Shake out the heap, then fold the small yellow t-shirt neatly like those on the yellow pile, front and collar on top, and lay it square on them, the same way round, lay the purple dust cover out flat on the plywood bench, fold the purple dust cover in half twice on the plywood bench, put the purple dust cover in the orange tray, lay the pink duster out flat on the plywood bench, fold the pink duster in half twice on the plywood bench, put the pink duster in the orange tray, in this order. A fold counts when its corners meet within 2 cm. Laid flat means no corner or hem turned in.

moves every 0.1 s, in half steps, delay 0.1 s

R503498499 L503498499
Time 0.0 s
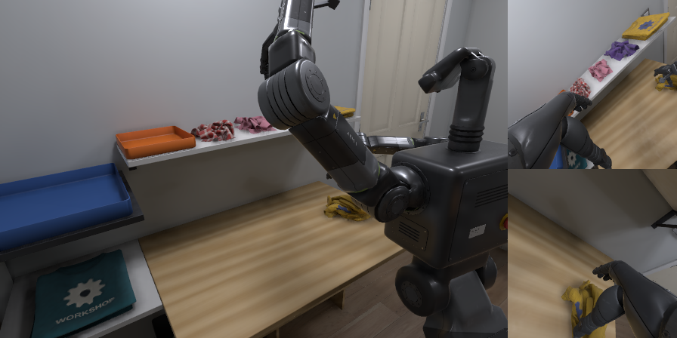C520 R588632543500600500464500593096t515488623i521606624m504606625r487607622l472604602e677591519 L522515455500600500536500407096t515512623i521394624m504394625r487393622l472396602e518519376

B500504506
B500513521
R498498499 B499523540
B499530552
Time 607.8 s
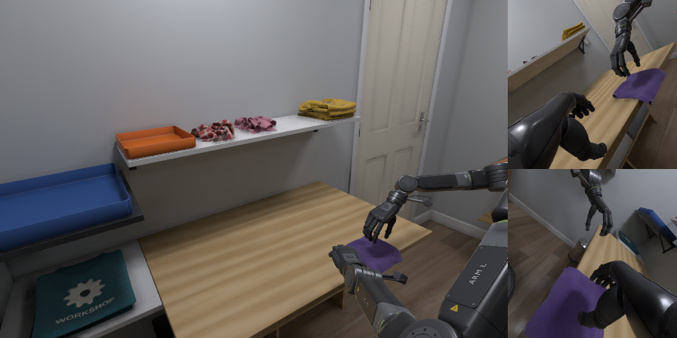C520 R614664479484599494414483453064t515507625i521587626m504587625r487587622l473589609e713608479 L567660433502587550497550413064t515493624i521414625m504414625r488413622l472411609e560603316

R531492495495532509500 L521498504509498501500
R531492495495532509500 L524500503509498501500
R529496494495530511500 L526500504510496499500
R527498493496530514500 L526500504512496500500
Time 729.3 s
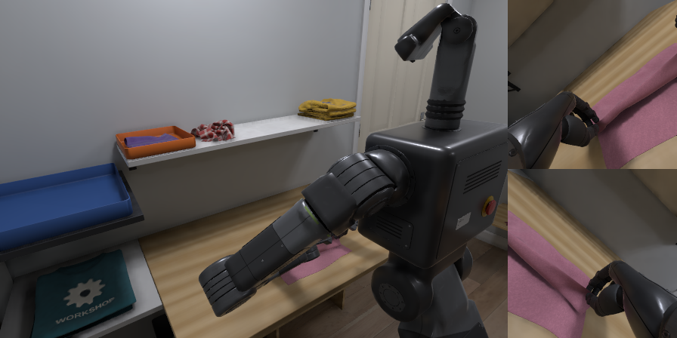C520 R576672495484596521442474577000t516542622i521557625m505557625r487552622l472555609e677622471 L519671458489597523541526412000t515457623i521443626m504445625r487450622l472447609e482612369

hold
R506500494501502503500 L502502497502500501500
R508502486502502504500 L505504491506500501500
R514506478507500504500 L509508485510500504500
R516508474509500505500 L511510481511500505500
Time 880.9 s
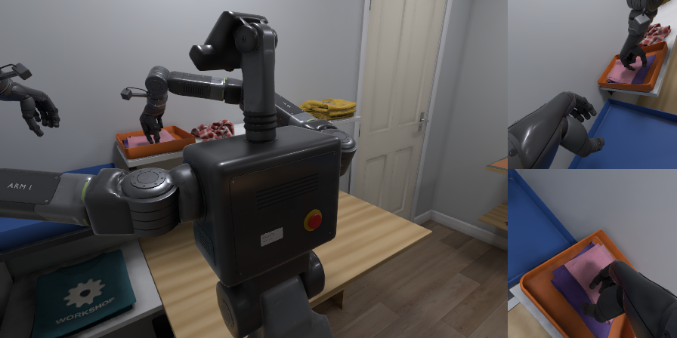C520 R410565494509600496429509570016t515525625i515568626m506544574r490540566l479539559e502530483 L355540448501598521493521402043t515482624i521425626m504424625r487423621l472422610e373547360

R489498487
R487498487
R487498487
R487496487
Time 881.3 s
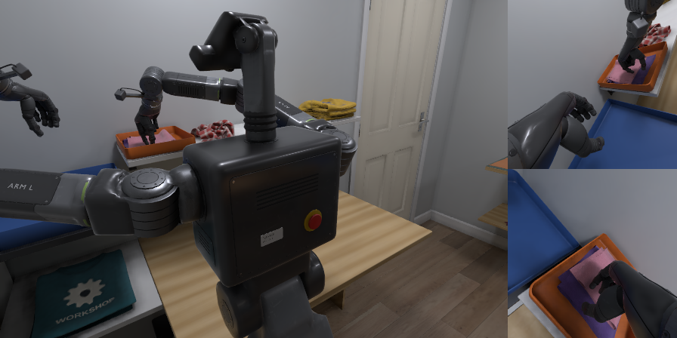C520 R407565492509600496430509570016t515525625i515568626m506544574r490540566l479539559e499529480 L355540448501598521493521402043t515482624i521425626m504424625r487423621l472422610e373547361

R488496488
R487498487
R487498487
R487498487
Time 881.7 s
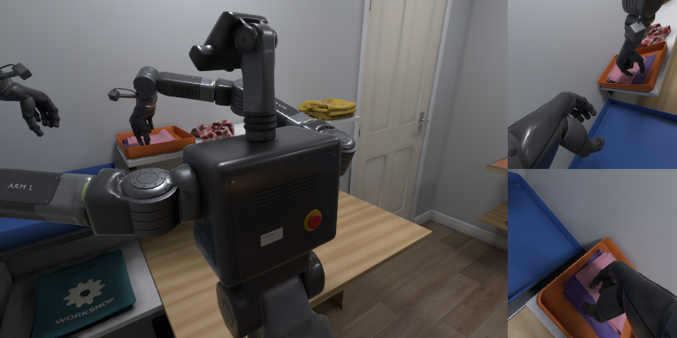C520 R403565489509600496429509570016t515525625i515568626m506544574r490540566l479539559e496530477 L355540448501598521493521402043t515482624i521425626m504424625r487423621l472422610e373547361

R489498487
R495498490
hold
hold
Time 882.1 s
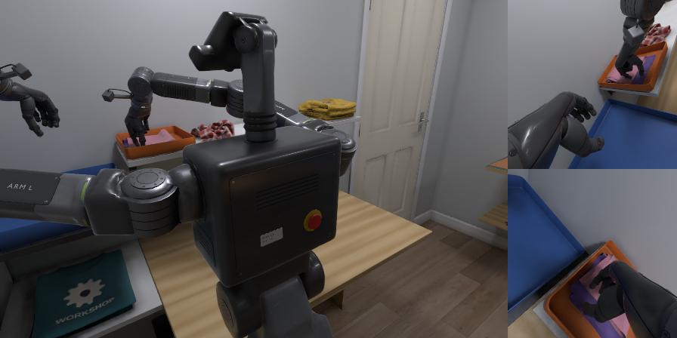C520 R401565487509600496429509570016t515525625i515568626m506544574r490540566l479539559e493530474 L355540448501598521493521402043t515482624i521425626m504424625r487423621l472422610e373547361

R504498500
hold
R503490499
R504474498
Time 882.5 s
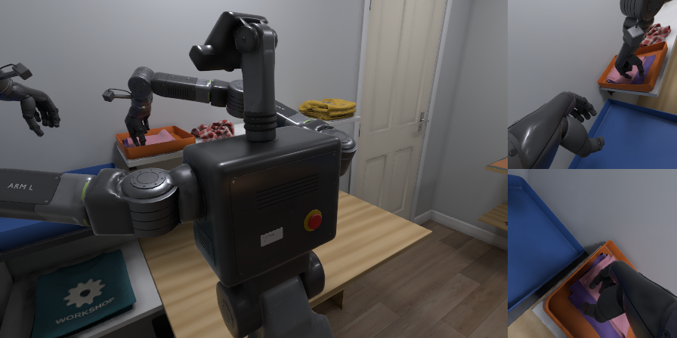C520 R401565487509600496429509570016t515525625i515568626m506544574r490540566l479539559e493530474 L355540448501598521493521402043t515482624i521425626m504424625r487423621l472422610e373547361

R507456500501496503500t500496500i500505500
R513444501503490507500t500490500i500510500
R524440507504484509500t500485500i500515500
R538442514505480510500e547474531
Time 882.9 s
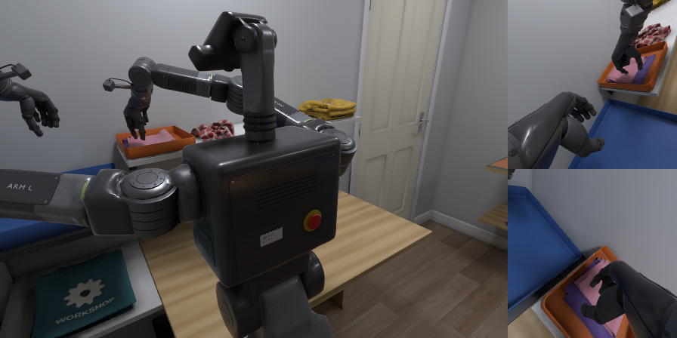C520 R401556487506600497426506567026t515519625i515575626m506544574r490540566l479539559e494527473 L354540448501598521493521402043t515482624i521425626m504424625r487423621l472422610e373547361

R544452515504482509500
R541466513502486508500
R526480507500490504500
R512490503
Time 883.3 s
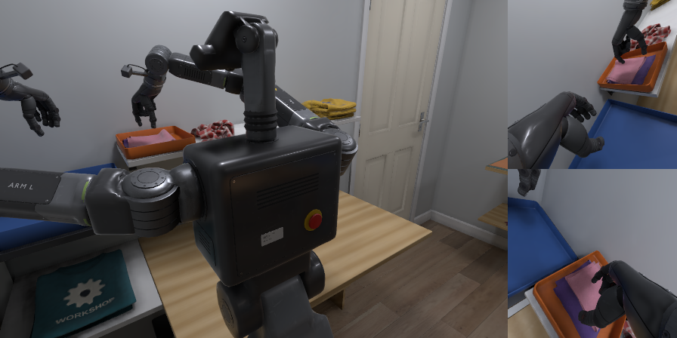C520 R409548491500600500419500558039t515509625i515584626m506544574r490540566l479539559e504523480 L355540448501598521493521402043t515482624i521425626m504424625r487423621l472422610e373547361

hold
hold
hold
hold
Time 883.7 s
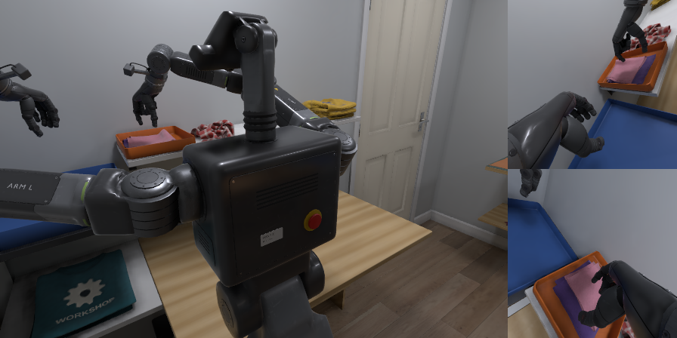C520 R409547491500600500418500557040t515509625i515584626m506544574r490540566l479539559e505523481 L354540448501598521493521402043t515482624i521425626m504424625r487423621l472422610e373547360

hold
R506498501
hold
hold
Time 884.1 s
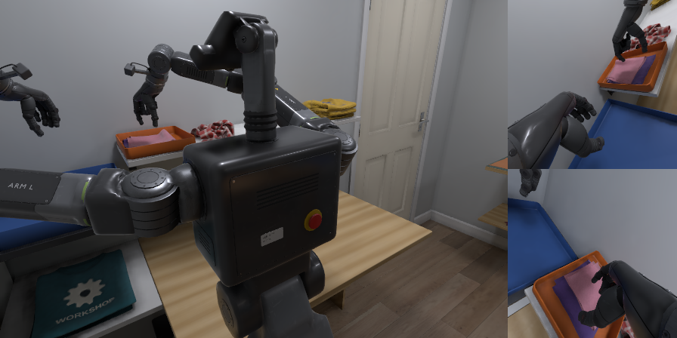C520 R409547491500600500418500557040t515509625i515584626m506544574r490540566l479539559e505523481 L355540448501598521493521402043t515482624i521425626m504424625r487423621l472422610e373547360

hold
R520490494502500501500t500494500i500507500 L511496490t500505500i500495500m500496500r500496500l500496500
R538484488502498501500t500488500i500513500 L519492481t500510500i500490500m500490500r500490500l500490500
R560474483502496504500t500484499i500515500 L527488472t500515500i500485500m500485500r500485500l501487498
R572472478501494503500t500484498i500515498 L532486466t500517500i500483500m500483500r500484500l501486496
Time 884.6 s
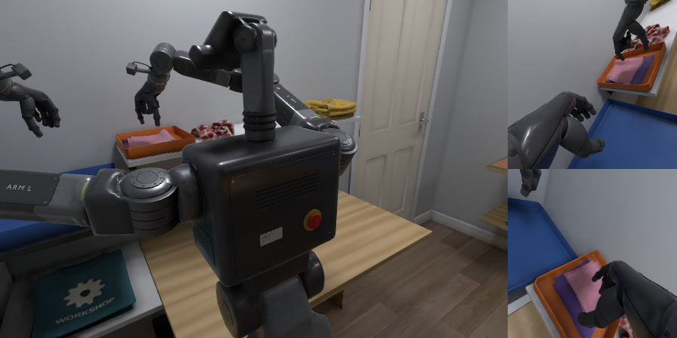C520 R412546490500600501418500557048t515504625i515590626m506544574r490540566l479539559e509522483 L356540446501598521493521402051t515486625i521420626m504420625r487419621l472417610e373548359

R581470479501494503500e567482525 L534488464t500518499i500482499m500482500r500483500l501490496
R578476480501494503500 L532490466t500516498m500484500r500485500l499487494
R577482481502494501500 L529494468i500493499l499490495
R576490483502494501500 L529496471i500495499
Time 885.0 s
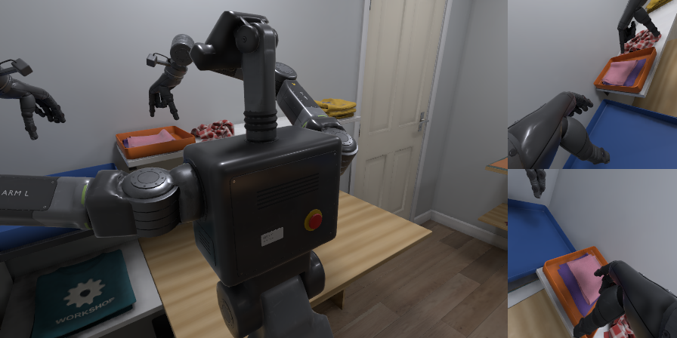C520 R427541486497600502416496554071t515488623i515604624m506544574r490540566l479539559e523519489 L362538439501598521493521402094t515507624i521399625m504398626r487398622l473402606e373549353

R578494487 L528496473498500499500
R580498488499496502500 L530496474496500500500
R583498487500494500500 L529496476496500500500
R582498489500494500500e569504509 L531496477496500500500
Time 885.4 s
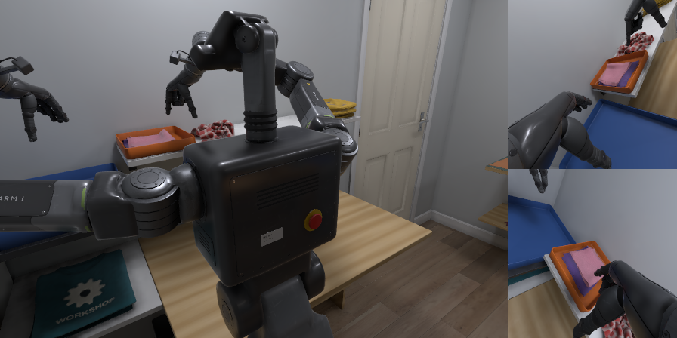C520 R442540483496600503414495551071t515488623i515604624m506544574r490540566l479539559e537520493 L367538434501598520494520402096t515512623i522394624m504393625r487394622l472396602e374550348

R582498492502496501500 L529498476496500500500
R582498492501496503500 L528498477495500501500
R582498492 L529498480495500501500
R580498495500496500500 L527498483496500500500
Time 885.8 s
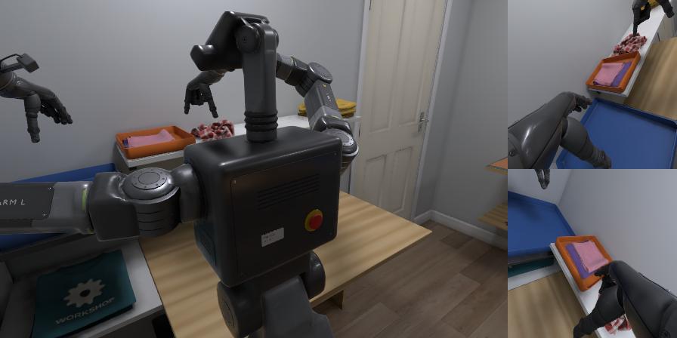C520 R458540481494600504412493548071t515488623i515604624m506544574r490540566l479539559e552522495 L372538429501599517494517402096t515512623i522394624m504393625r487394622l472396602e375550345

R565498497500496500500 L522498487
R546498498 L515496491497502501500
R524498498 L509498496
L504498500
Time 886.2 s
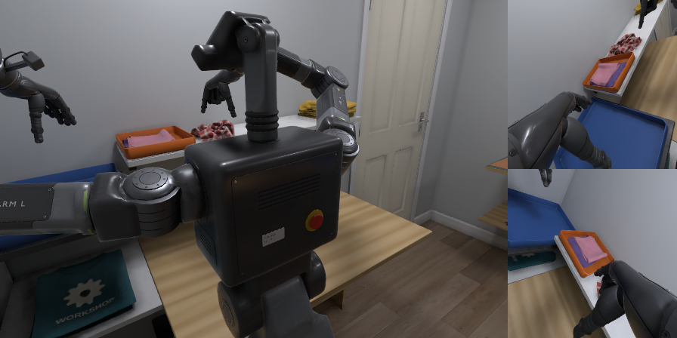C520 R471540480493600504411492546071t515488623i515604624m506544574r490540566l479539559e564525495 L376537426501599514493514401096t515512623i522394624m504393625r487394622l472396602e375550344

hold
hold
hold
hold
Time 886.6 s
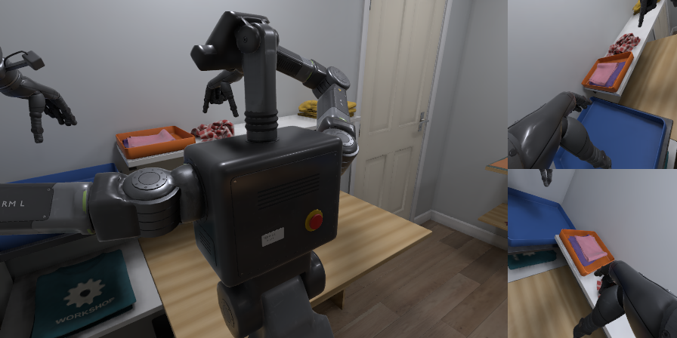C520 R472540480494600504411493546071t515488623i515604624m506544574r490540566l479539559e564526495 L377538426501599514493514401096t515512623i522394624m504393625r487394622l472396602e375550344

hold
R502500501
L503496502
hold
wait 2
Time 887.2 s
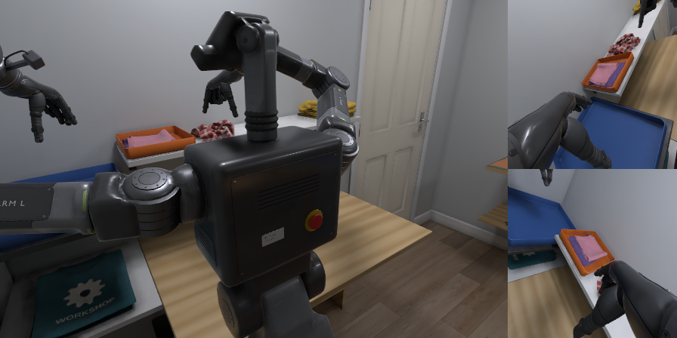C520 R472540480494600504411493546071t515488623i515604624m506544574r490540566l479539559e564526495 L377537426501599514493514401096t515512623i522394624m504393625r487394622l472396602e375550345

hold
hold
hold
hold
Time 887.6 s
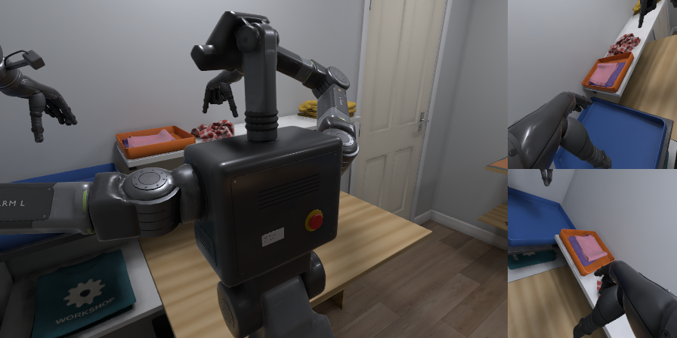C520 R472540480494600504411493546071t515488623i515604624m506544574r490540566l479539559e564526495 L377537426501599514493514401096t515512623i522394624m504393625r487394622l472396602e375550345

hold
hold
hold
hold
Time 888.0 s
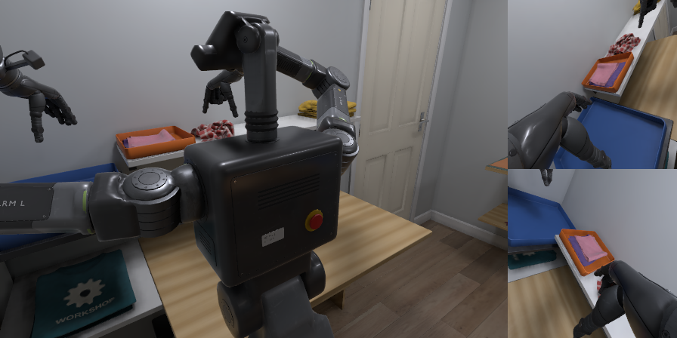C520 R472540480494600504411493546071t515488623i515604624m506544574r490540566l479539559e564526495 L377537426501599514493514401096t515512623i522394624m504393625r487394622l472396602e375550345

done
